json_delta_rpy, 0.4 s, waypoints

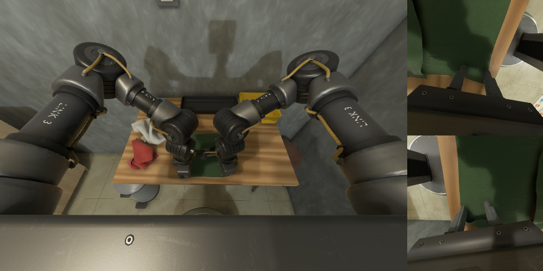R 351 -82 13, 0 0 -100, 97 24 0, 40. L 346 71 16, 0 0 -100, -100 1 0, 40. Base. Head 0 55. Camera 122 0 602, 57 0 -82, 0 -100 0

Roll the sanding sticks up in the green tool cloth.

{"right": {"position": {"x": 0.1, "y": -0.2, "z": -2.6}}, "left": {"position": {"x": 0.5, "y": 0.1, "z": -5.2}}}
